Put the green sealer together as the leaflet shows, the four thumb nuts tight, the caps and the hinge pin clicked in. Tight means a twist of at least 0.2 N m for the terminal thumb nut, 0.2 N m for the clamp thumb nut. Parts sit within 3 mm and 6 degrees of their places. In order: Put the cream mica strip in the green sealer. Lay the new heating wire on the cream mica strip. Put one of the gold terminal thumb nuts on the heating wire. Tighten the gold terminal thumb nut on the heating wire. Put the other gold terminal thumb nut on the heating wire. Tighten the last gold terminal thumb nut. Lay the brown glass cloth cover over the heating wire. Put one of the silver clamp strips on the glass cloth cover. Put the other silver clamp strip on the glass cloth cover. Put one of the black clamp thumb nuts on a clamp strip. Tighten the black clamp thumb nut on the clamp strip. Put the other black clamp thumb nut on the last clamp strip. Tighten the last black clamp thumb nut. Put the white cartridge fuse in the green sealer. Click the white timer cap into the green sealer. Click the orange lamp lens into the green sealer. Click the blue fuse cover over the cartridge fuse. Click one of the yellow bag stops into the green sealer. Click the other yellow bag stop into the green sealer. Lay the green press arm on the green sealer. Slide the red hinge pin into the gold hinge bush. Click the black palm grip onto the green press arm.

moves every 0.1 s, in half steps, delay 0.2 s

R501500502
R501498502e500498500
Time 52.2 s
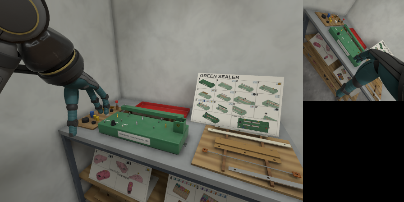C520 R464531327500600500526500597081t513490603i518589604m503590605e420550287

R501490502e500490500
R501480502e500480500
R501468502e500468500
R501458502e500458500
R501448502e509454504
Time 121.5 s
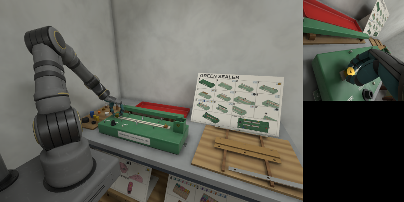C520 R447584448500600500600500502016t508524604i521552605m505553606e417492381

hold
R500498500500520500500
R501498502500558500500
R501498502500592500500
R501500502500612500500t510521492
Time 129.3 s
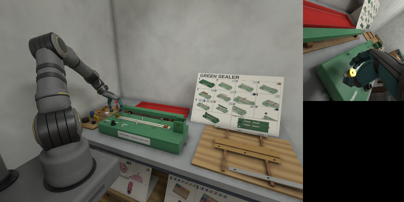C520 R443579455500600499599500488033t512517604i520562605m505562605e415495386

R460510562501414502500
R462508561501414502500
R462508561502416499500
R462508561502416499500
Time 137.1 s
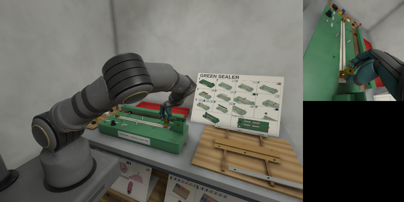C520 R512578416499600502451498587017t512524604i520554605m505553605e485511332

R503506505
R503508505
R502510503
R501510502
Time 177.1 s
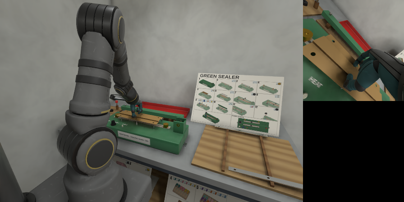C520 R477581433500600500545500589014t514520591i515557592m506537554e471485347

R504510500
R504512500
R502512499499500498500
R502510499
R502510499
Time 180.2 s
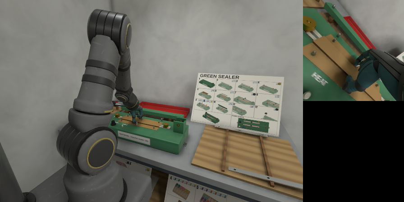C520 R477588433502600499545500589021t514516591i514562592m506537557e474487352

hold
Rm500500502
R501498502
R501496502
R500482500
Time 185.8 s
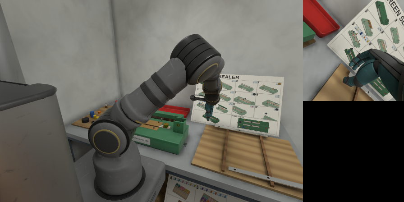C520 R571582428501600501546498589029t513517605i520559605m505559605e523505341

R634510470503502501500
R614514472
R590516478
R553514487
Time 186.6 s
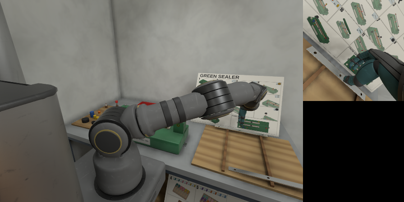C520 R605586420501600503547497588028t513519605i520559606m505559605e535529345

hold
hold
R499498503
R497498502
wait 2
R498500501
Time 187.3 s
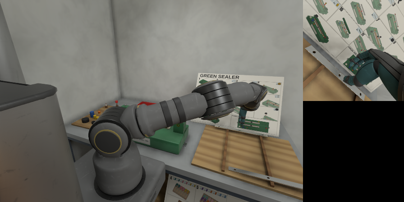C520 R605586420502600503547497588028t513519605i520559606m505559605e535529345

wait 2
R498518501
R498534501
R497548502
R498548501
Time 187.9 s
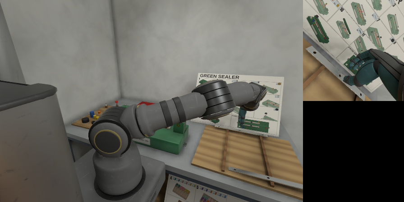C520 R605586420502600503547496588028t513519605i520559606m505559605e535529344

R498544501e508528498
R500538500e506526499
R500526500
hold
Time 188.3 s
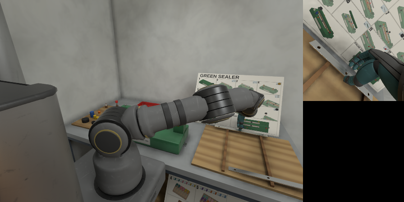C520 R604594420502600503547497588028t513519605i520559606m505559605e536532344

hold
hold
hold
Rt500506500i500494500m500496500
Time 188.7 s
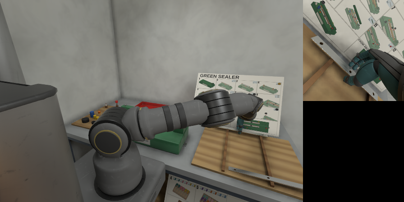C520 R604598420502600503547497588028t513519605i520559606m505559605e536534344

hold
Ri500494500m500496500
Rt500505500i500494500m500496500
Rt500505500m500496500
Rt500500499i500499499m500496500
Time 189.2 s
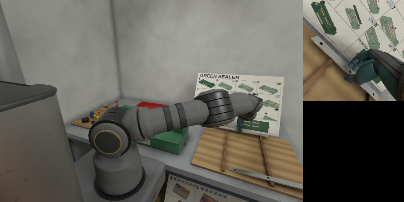C520 R604598420502600503547497588018t513524605i520553606m505555605e536534344

Rt500499499m500495500
Rt500506498i499495498m500499499
Rt501513497i499492498m500498498
Rt502518495i499491498m500497498
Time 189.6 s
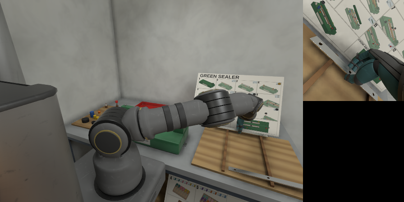C520 R604598420502600503547497588016t513523604i520552605m505552606e536534344

R501496502m500495498
R501488502i498490498
R499480503t502515496i498490497
R498476501m499494498
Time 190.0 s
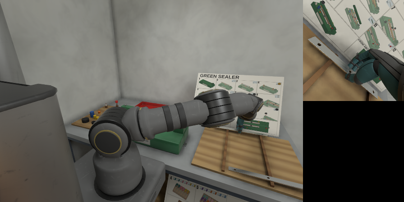C520 R605597420502600503547497588013t513526604i521551606m506553605e536534344

R498478501
R500486500
hold
hold
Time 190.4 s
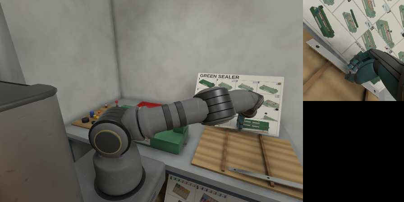C520 R604594420502600503547497588013t512526605i521551606m505552605e536533344

hold
R482474501
R461454505
R426448512
R395464517
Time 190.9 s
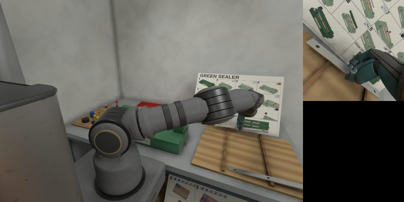C520 R604593420502600503547497588013t512526605i521551606m505552605e535532344

R373478519499502503500
R364486519
R362490519
R362492519e440416509
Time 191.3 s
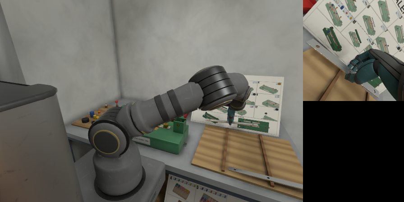C520 R590586423502600503547496588013t512526605i521551606m505552605e530518339

R363492518500502504500
R364490519
R364490519
R364490522t504515495i498490496m500495498
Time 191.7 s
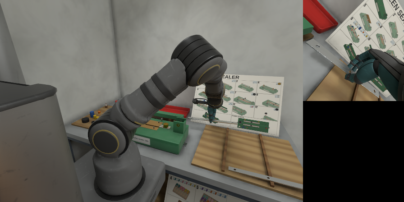C520 R567584426501600503548496587013t512526605i521551606m505552605e520502340

R365490521501502502500
R365490521
R364488519
R364488519
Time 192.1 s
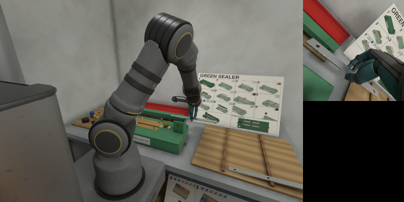C520 R545583429500600504549497587013t513526605i521550606m505552605e505490347

R365488521499502503500
R365488521
R365488521501502502500
R364490522
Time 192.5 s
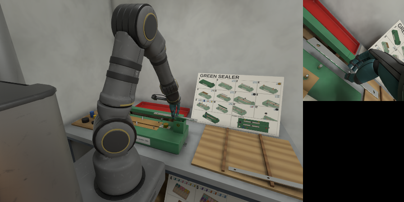C520 R522581433500600504550497587013t513526605i521550606m505552605e486484353

R364490522501502502500
R368492522
R388498517
R414504513501500502500
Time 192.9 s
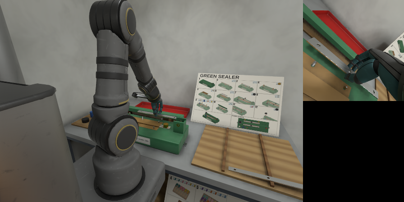C520 R500579436500600504551497586013t513526605i521550606m505552605e476482352

R449506508
hold
hold
R500500500
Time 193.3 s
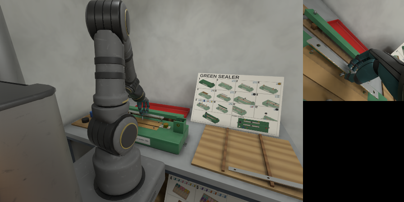C520 R484579439499600505551497586013t513526605i521550606m505552605e474482353

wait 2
R503506501
R504512500499498498500
R504514500
R504512500
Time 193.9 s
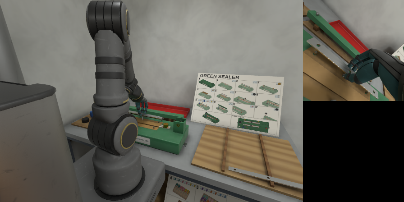C520 R483579439499600505551497586013t513526605i521550606m505552605e474482354

R503510501
R503510501
R503512501
R502512499
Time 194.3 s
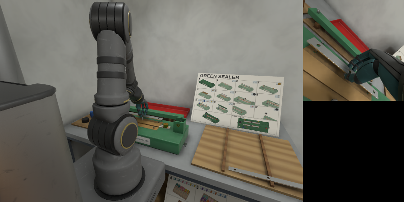C520 R483582439499600504551497586013t513526605i521550606m505552605e475482355

hold
hold
Ri497489496
hold
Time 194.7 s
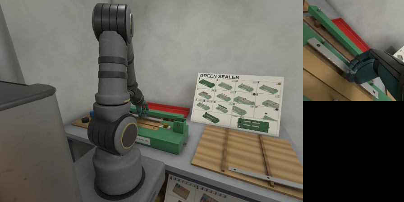C520 R483584439499600504551497586013t513526605i521550606m505552605e476483357

hold
hold
hold
R503500501
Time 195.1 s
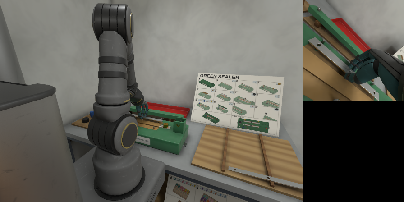C520 R483584439499600504551497586013t513526605i520551606m505552605e476483357

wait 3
R502500499501496502500
R502500499501492502500t501515496m500496499
R502504499
R503506501
R503508501
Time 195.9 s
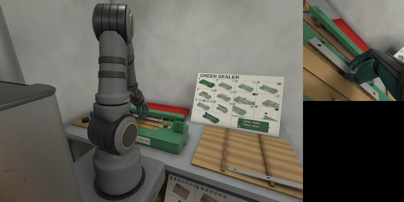C520 R483584439499600505549497587013t513526605i520551606m505552605e476483357

hold
hold
hold
hold
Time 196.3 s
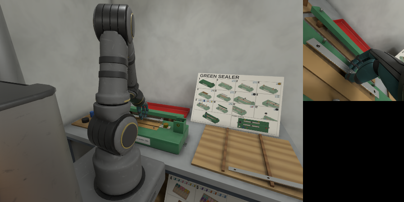C520 R483585439499600505547496588013t512526605i520551606m505552605e476483357

R502500499500504500500
R502496499500508500500
R500494500500508500500
hold
Rt504515495
R502498499
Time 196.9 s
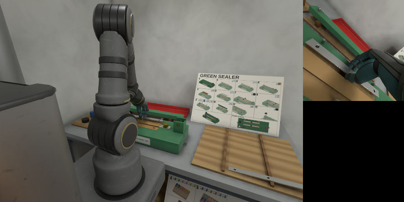C520 R483584439499600505550497586013t512526605i520550606m505552605e476483357

hold
hold
R501500502499502498500
R500500500497502495500
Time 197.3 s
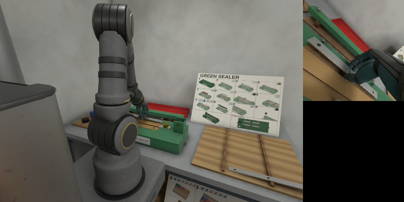C520 R483584439499600505551496586013t513526605i520550606m505552605e476483357

R500504500
R500506500
hold
R501504502
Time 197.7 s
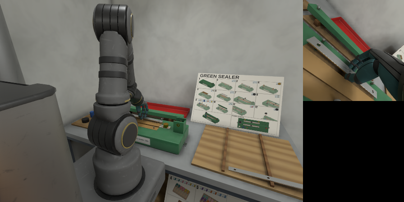C520 R483584439501600504551496586013t513526605i520550606m505552605e476483357

hold
hold
R502502499
hold
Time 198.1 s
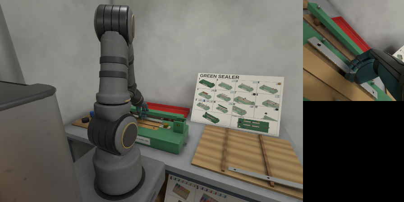C520 R483585439501600504552496586013t513526605i520551606m505553606e476483358

hold
Rt502514496m500495498
R502498499
R502494499499498498500
R502492499499496498500
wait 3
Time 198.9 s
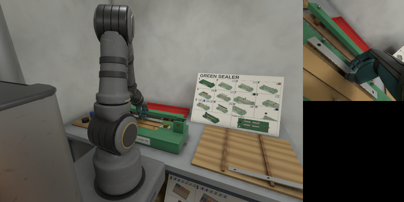C520 R483584439502600503551497586013t513526605i520551606m506552605e476483358

hold
R502502499
R502506499501500502500
hold
R503506501
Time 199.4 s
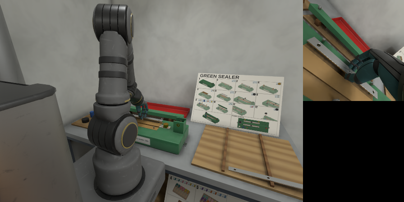C520 R483584439502600503550496587013t513526605i520551606m506552605e476483357

hold
hold
hold
Rt502510497i499492497m499496498
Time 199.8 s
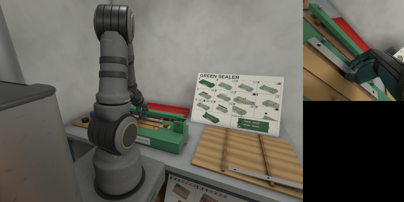C520 R483585439501600504550496587013t513526605i520551606m506552605e476483358

Rt501504499i500497499m500499499
Rt500499500i500501500m500501500
Rt500498500m500501500
R500502500t500497500i499502500m500502500
Rt500496500i499502500m500502500
Rt500494501i500504500m500504500
Rt500493501m500502500
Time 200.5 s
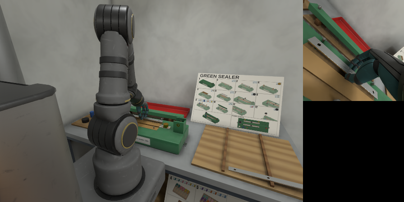C520 R483585439501600504550496586016t513526604i520553606m506554605e476483358

Rt500492501
Rt500491501
Rt500490501
Rt500490501
Rt500489501
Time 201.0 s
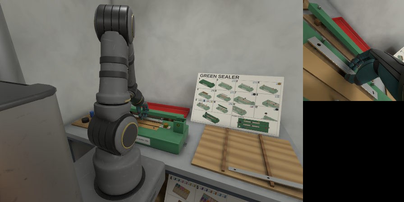C520 R484585439501600504550496586020t513524604i520557606m506557605e476483358

Rt500489501
Rt500488501
R498498497t500487502
R498494497
R498478497t500487502
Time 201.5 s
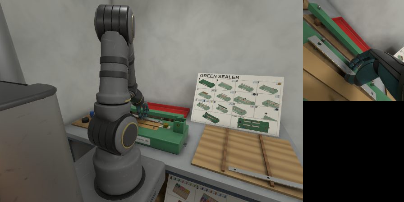C520 R484585439501600504550496586021t513523604i520557606m506557605e476483358

R498466497t500487501
R499466498t500495500i500501500
Rt500506499
Rt500510499i500500499
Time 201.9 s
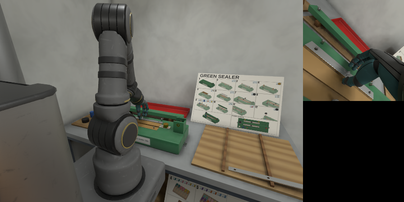C520 R483582439501600504550496586032t513513606i520557606m506557605e475483356

hold
Rt500505500
hold
R504482500t500499500i500502500m500502500
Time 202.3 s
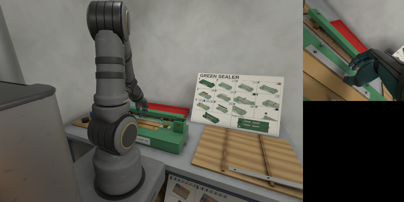C520 R483580439501600503550496587025t513519605i520557605m506557605e474482354

R507450500
R522426494
R551420483
R584438472497500499500
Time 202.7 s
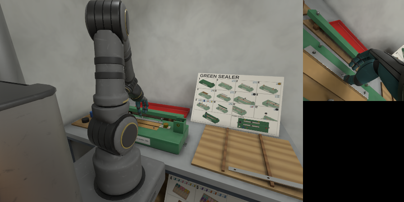C520 R484577439501600504550496586026t513520605i520558605m506558605e473482352

R614468464
R631492458
R638508453499498498500
R641512451
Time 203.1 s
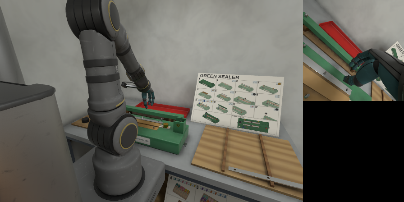C520 R494566435501600503550497586027t513519605i520559605m506559605e469481343

R641514451500498496500
R640514450
R640514445
R637514437498500497500
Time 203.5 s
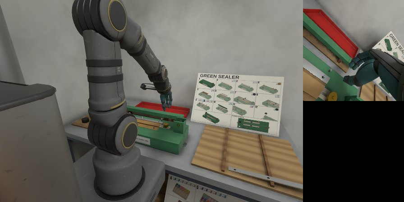C520 R517568427501600503550497587027t513519605i520559605m506559605e473481344

R632514429
R625514421499498494500
R618514414
R612514406
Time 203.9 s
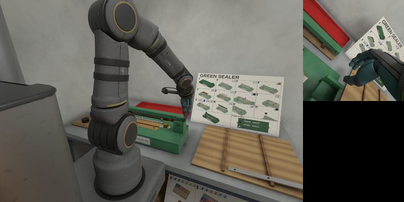C520 R539570417503600502550497587027t513519605i520559605m506559605e478482348

R604516397498500497500
R594516389498500497500
R585516382
R577514376498498497500
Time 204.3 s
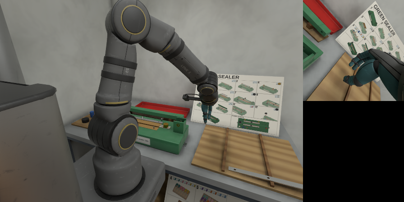C520 R558572402505600502549496587027t513519605i520559605m506559605e485483352

R569514371
R564516367
R562516367499500498500
R560518368498500497500
